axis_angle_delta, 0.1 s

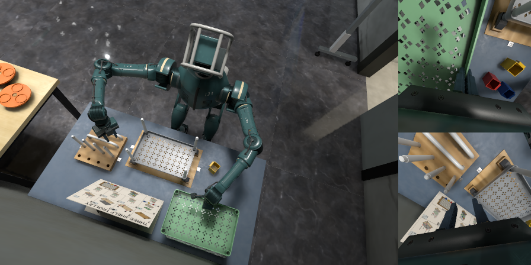R 467 -366 902, 14 8 -99, -82 56 -7, 36. L 605 230 820, -1 -1 -100, -100 0 1, 4. Base. Camera 763 111 1949, -42 -3 -91, -30 95 10

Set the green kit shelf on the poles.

right position: 0.0 0.0 0.0
left position: -2.7 -3.1 5.0; rotation: -0.55 -0.73 -0.41 0.1; gripper: 0.1
